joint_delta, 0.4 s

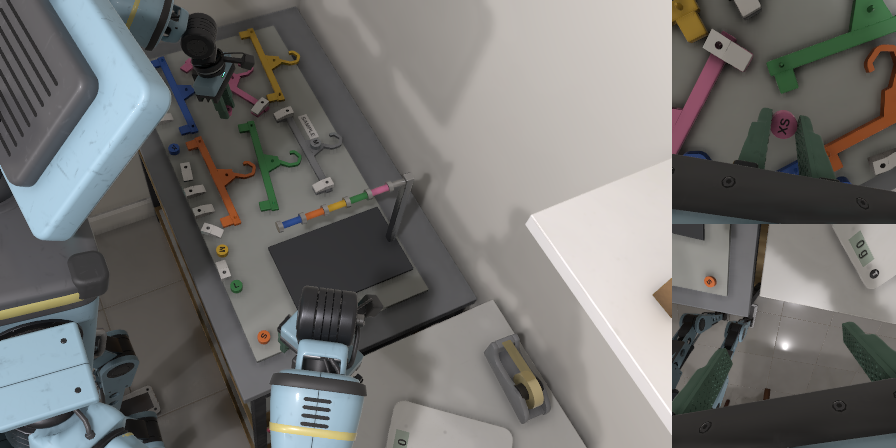R joints 91 64 -62 124 94 -106 34, 376 -301 1080, 0 1 -100, 43 -91 -1, 110. L joints 97 65 -109 91 91 -51 -17, 484 409 854, 16 -16 -97, -66 -75 2, 25. Torso joints 486. Base. Camera 188 -583 2072, 28 43 -86, 90 -42 8

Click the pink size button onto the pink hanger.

R501500500500500500500500 L441444582198679423068476 B500500500
